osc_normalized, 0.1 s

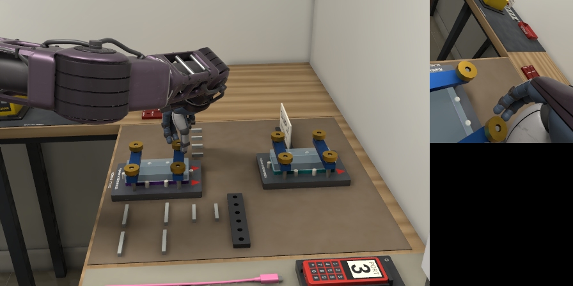R 483 -142 65, 0 0 -100, -9 100 0, 35, tips 13 16 104, 20 64 106, 5 63 105, -8 34 55, -18 33 50. Base. Camera 190 -968 537, 36 80 -48, 91 -42 -2

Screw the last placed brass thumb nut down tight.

[0.003, 0.003, 0.000, -0.007, 0.000, 0.024, 0.12, 0.000, 0.000, 0.000, 0.000, 0.000, 0.000, 0.000, 0.000, 0.000, 0.000, 0.000, 0.000, 0.000, 0.000, 0.000, 0.000, 0.000, 0.000]
